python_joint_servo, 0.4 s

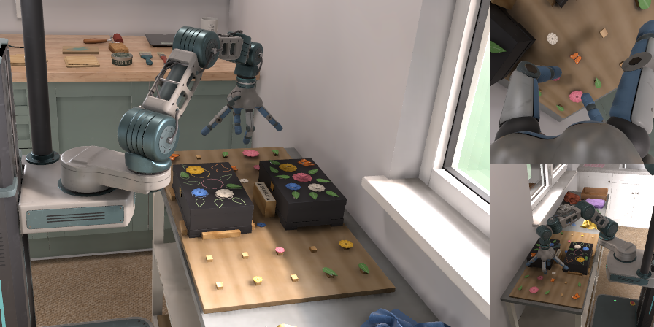R joints 31 -78 40 70 1 70 -49, 534 255 136, 0 -1 -100, -7 100 -1, 59, tips 0 -39 157, 124 0 138, 0 39 158, -124 0 138. Torso joints 535. Base. Camera 45 -1431 837, 26 87 -42, 96 -26 7
arm.servo_j([0.549, -1.355, 0.702, 1.224, 0.024, 1.220, -0.852])
arm.gripper.move(0.059)
arm.move_thumb(0.000, -0.039, 0.157)
arm.move_index(0.124, 0.000, 0.138)
arm.move_middle(0.000, 0.039, 0.158)
arm.move_ring(-0.124, 0.000, 0.138)
torso.move(0.535)
base.move(0.000, 0.000, 0.000)

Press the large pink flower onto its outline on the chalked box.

arm.servo_j([0.225, -1.019, 0.931, 0.929, 0.002, 1.281, -0.534])
